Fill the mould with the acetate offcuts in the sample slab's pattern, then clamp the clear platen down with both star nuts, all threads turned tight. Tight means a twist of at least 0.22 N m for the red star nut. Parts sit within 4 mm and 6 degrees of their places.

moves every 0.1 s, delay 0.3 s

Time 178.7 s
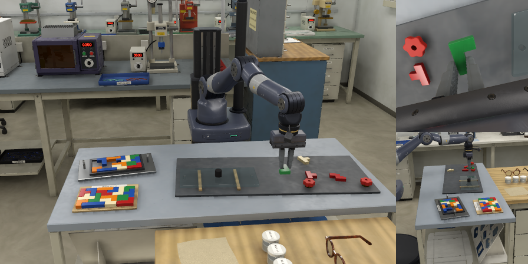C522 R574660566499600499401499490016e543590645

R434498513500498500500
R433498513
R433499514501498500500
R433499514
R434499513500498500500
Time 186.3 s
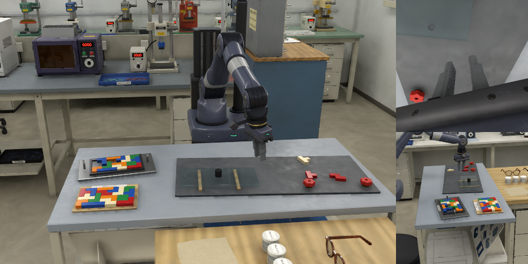C522 R566660581514599507462499593024e536575653

R566503493499520497500
R564507493499519497500
R558509493500517498500
R545511494500513498500
R532512497499509498500
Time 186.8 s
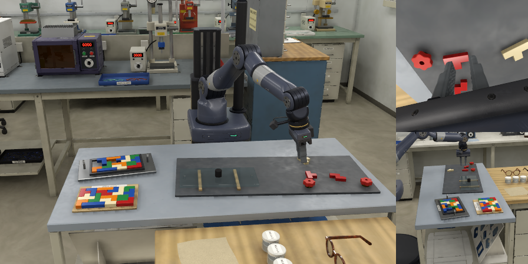C522 R603661577520598500498500600024e554589650

R516509498499506499500
R506506499
R501504500
hold
hold
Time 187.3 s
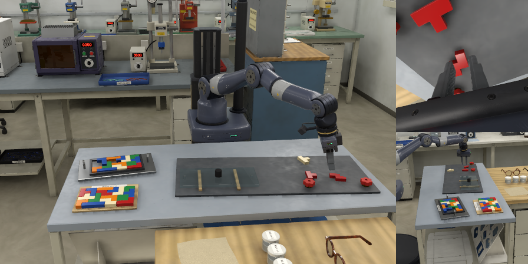C522 R622667576521598496517500599024e562603648

hold
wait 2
R497498500
hold
R497499501
hold
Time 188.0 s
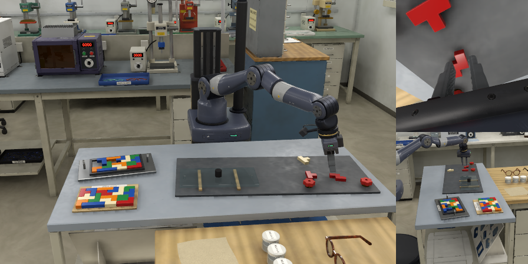C522 R622668576522598496516500599024e562603648

hold
hold
R500502501
R500506501
R500508501
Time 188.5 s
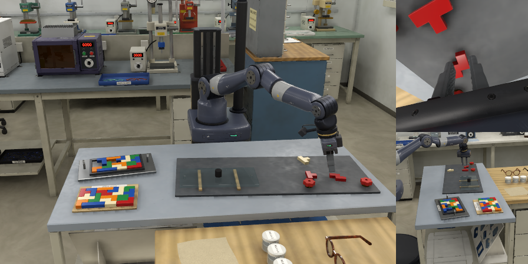C522 R622668575522598496516500599024e562602648

R499509500
R499508500500501499500
R499505501
R499502501
hold
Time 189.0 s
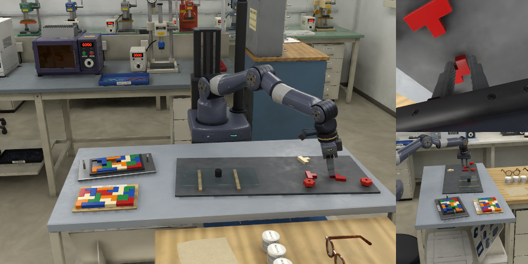C522 R622672575522597496517500599024e562604647

hold
R499499501499500500488
hold
hold
hold
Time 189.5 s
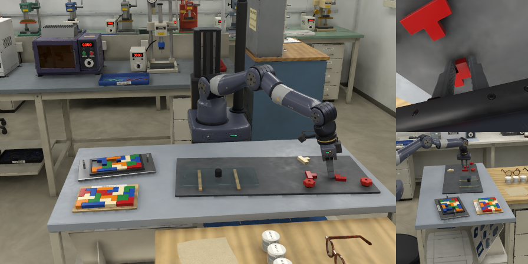C522 R622673575522597496517500598024e562603647

hold
R499499500500500500495
hold
hold
hold
R499495501
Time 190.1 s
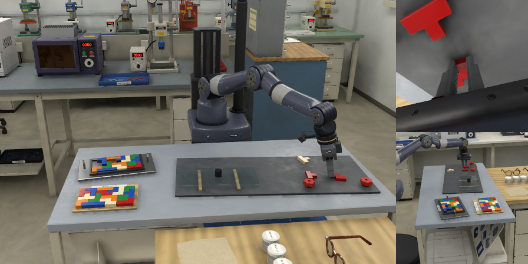C522 R622673575522597496517500598016e562603647

R499490501
R499483501
R499480501
R496478502500498500500
R492480502500495500500
R479485504501490500500
